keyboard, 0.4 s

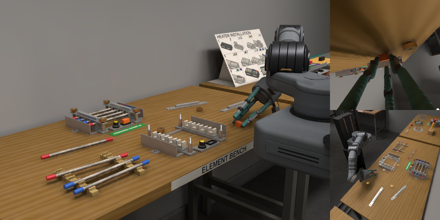R 269 460 1382, -70 52 -48, 71 42 -57, 35. Base. Camera 487, 0 29 96, 100 1 0

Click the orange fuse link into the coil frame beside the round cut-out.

> d1 r13 s3 i13 q7 l2 x8
